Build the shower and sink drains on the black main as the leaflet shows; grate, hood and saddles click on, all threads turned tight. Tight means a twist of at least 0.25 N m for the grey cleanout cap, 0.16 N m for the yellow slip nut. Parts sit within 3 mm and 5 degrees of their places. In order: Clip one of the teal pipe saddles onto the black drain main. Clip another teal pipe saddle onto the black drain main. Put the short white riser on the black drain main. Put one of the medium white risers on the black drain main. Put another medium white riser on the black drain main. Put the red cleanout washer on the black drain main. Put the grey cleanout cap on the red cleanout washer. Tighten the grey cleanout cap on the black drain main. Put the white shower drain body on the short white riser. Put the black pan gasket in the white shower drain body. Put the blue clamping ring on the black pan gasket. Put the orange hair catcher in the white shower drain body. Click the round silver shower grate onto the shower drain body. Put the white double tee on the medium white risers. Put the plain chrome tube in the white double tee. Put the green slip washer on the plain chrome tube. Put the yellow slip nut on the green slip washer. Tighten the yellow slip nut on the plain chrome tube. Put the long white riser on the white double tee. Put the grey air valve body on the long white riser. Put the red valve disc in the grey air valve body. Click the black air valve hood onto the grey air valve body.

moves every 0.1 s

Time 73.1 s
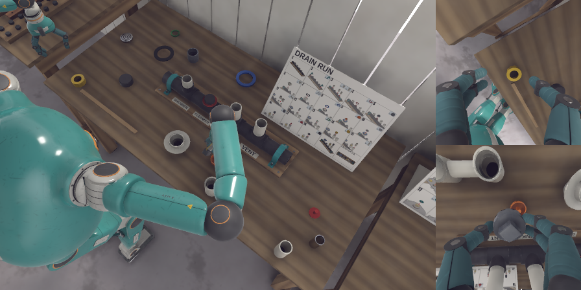C563 R501747369501600500418501557046t500469645i512530646m488533647e504681294 L338737475500600500593500537071t500545645i512456646m488456647e274668437

R475489552500465501500
R478488553500465500500e510518558
R481489555500465500500e504512561
R485489557500464500500
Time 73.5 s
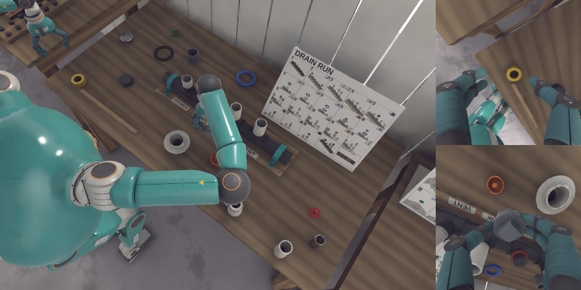C563 R492742392500600500400500507046t500469645i512530646m488533647e509690319 L338737475500600500593500537071t500545645i512456646m488456647e274668437

R488489557500464500500
R489491557500464500500
R489491556501465500500
R489495556501465500500
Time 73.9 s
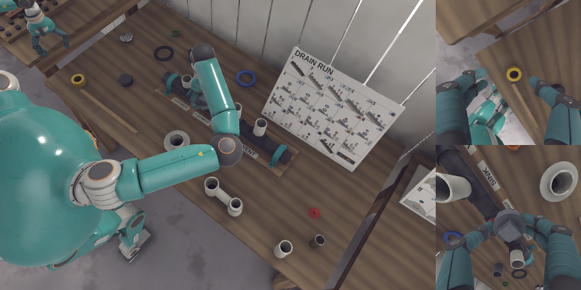C563 R487738414500600499408499461046t500469645i512530646m488533647e504692346 L338737475500600500593500537071t500545645i512456646m488456647e274668437

R490502553501466499500
R493512538501472499500
R497519520501480500500
R499514507501489500500
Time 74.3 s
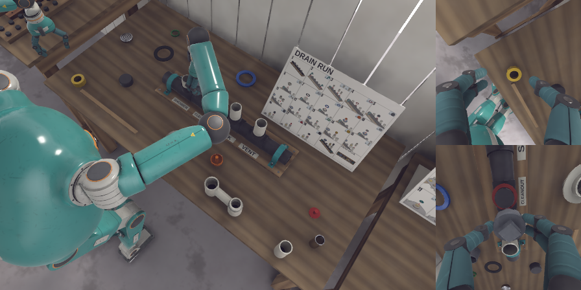C563 R483741434500600499437499423046t500469645i512530646m488533647e497695361 L338737475500600500593500537071t500545645i512456646m488456647e274668437

R500505501
hold
hold
R508502495e504498494
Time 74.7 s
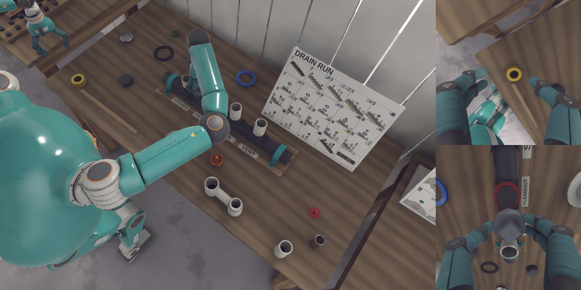C563 R483743434500600500439500421046t500469645i512530646m488533647e497695361 L338737475500600500593500537071t500545645i512456646m488456647e274668437

R516505490e508497487
R519506487e508501487
R517506488e507503488
R512507493
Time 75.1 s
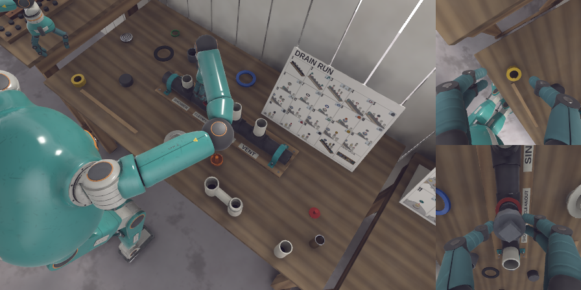C563 R490745430500600500439500421046t500469645i512530646m488533647e500695356 L338736475500600500593500537071t500545645i512456646m488456647e274668437

R506509496
R502509499
R501510500
R500510500
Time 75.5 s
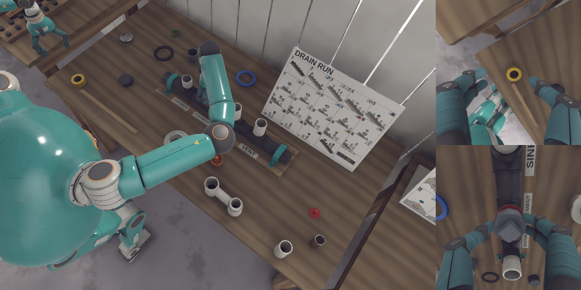C563 R492749428500600500439500421046t500469645i512531646m488533646e501697354 L338737475500600500593500537071t500545645i512456646m488456647e274668437

R500510500t500525492m500475493
R500506501
hold
hold
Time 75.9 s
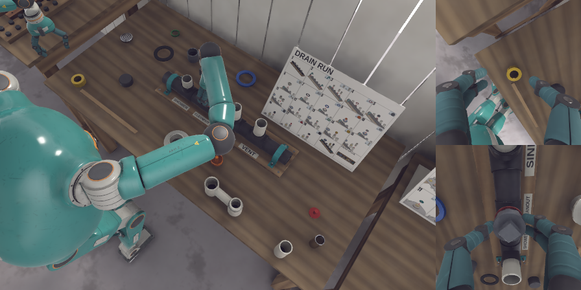C563 R492751428500600499439499421046t500469645i512530646m488533646e501698354 L338737475500600500593500537071t500545645i512456646m488456647e274668437

R500504501500522499500
R500503501500543499500
R501503501501551500500
R501503502501553500500e501501498
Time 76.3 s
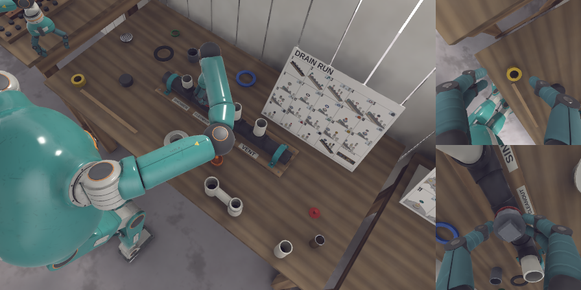C563 R492751428499600499409499459046t500469645i512530646m488533646e501699354 L338737475500600500593500537071t500545645i512456646m488456647e274668437

R501502502500554499500
R501502502500554499500
R502502502500553499500
R502502502500553499500
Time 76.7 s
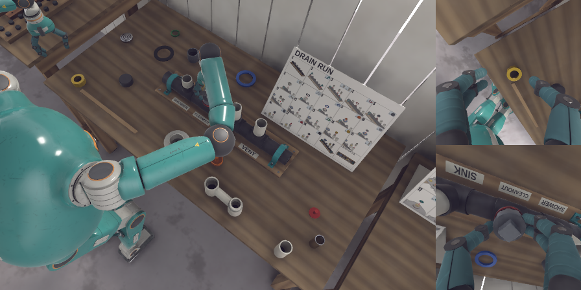C563 R491751428499600500407499536046t500469645i512530646m488533646e501700354 L338736475500600500593500537071t500545645i512456646m488456647e274668437

R503502502500553499500e500500500
R503502502500554499500
R504502502500554499500
R504502502500554500500
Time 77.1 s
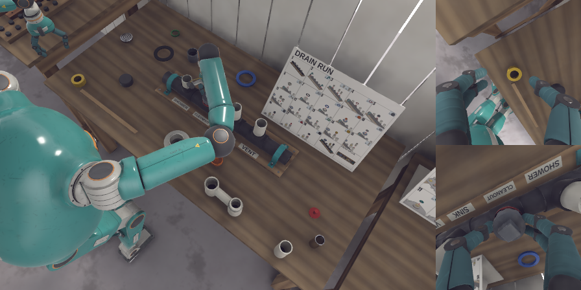C563 R491751428499600501459499591046t500468645i512530646m488532646e501701353 L337736475500600500593500537071t500545645i512456646m488456647e274668437

R504502501499554500500
R505502501499554500500e499501502
R505502500499554500500e500499500
R505502500499555500500
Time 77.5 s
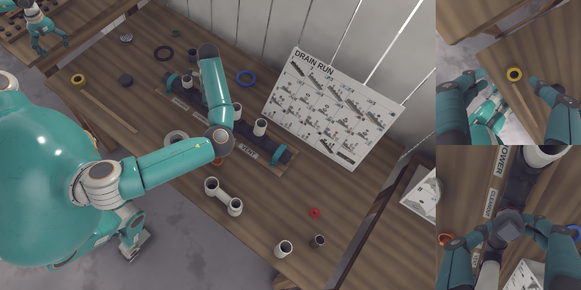C563 R491751428500600501535499594046t500468645i512530646m488532646e501701354 L337737475500600500593500537071t500545645i512456646m488456647e274668437

R505502499499555500500
R504502499499554500500
R504502499499553500500
R504502498499553500500e500501500
